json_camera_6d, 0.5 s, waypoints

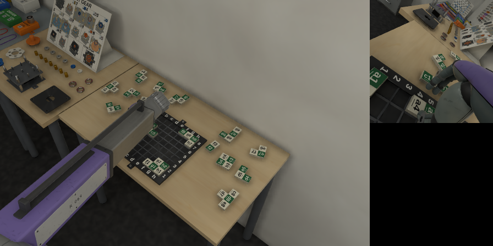R -198 3 1420, -6 65 76, -73 -55 41, 39, tips 15 20 122, 24 74 123, 6 75 123, -8 31 75, -18 32 66. Base. Camera 1907, 2 -67 -74
{"arm": {"position": [-0.198, 0.003, 1.420], "rotation": [-0.681, 0.530, -0.506, -0.730, -0.547, 0.410], "gripper": 0.039, "thumb": [0.015, 0.020, 0.122], "index": [0.024, 0.074, 0.123], "middle": [0.006, 0.075, 0.123], "ring": [-0.008, 0.031, 0.075], "little": [-0.018, 0.032, 0.066]}, "base": [0.000, 0.000, 0.000]}

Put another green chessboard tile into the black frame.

{"arm": {"position": [-0.234, -0.038, 1.459], "rotation": [-0.616, 0.577, -0.536, -0.786, -0.492, 0.375], "gripper": 0.039, "thumb": [0.015, 0.021, 0.122], "index": [0.024, 0.074, 0.123], "middle": [0.006, 0.075, 0.123], "ring": [-0.008, 0.031, 0.078], "little": [-0.018, 0.033, 0.070]}, "base": [0.000, 0.000, 0.000]}
